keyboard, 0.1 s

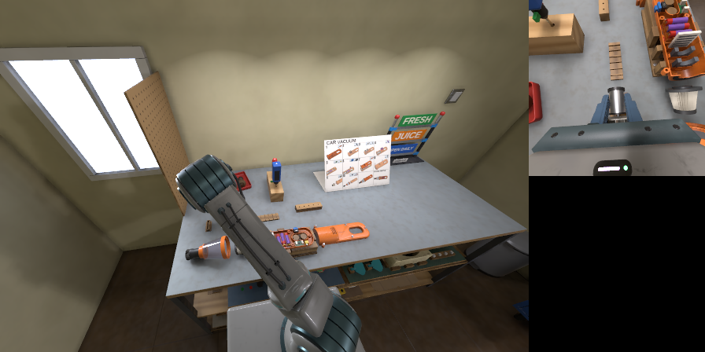R -117 657 528, 56 82 9, 17 0 -99, 27. Base. Head -10 40. Camera 1528, 0 65 76, 100 0 0

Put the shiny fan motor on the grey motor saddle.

> d5 r19 s5 x26
